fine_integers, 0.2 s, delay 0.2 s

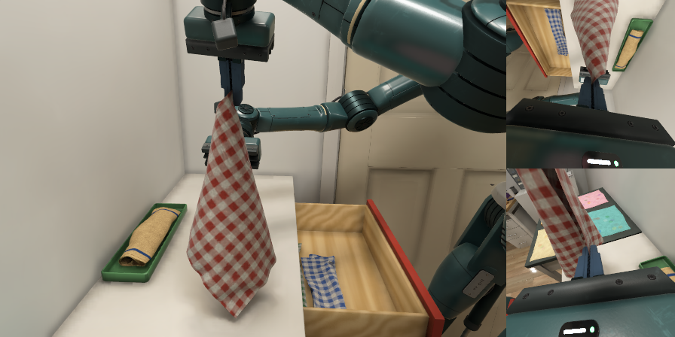R 607 96 979, 7 91 -40, 100 -8 0, 2. L 571 144 1147, 5 -45 -89, 99 -9 10, 2. Base. Camera 481 665 1208, 11 -94 -32, -99 -11 0
60703,9637,97945,-15781,-14601,-10312,192,57145,14421,114718,20453,18157,-3733,190,0,0,0

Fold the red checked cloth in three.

60681,7922,98532,-16115,-14856,-9992,0,57187,14271,114818,22934,15855,-2726,0,7,0,0
